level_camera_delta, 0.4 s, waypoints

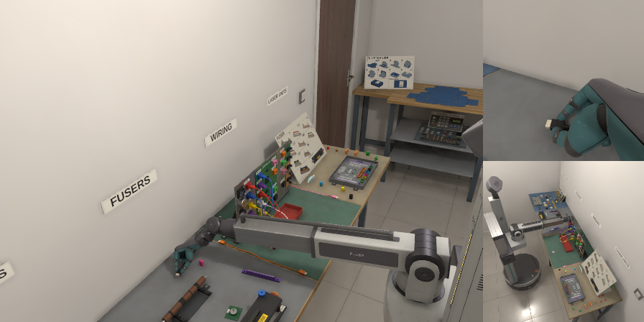R -319 1084 1117, -24 77 -60, -93 0 38, 0, tips 16 35 121, 18 61 122, 7 32 77, -8 29 70, -16 30 61. Base. Camera 1964, -3 47 88, 100 6 0

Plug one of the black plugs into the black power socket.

R500420502500502500500t501506499i499493499m500500496r500499495l500501498 B500500500
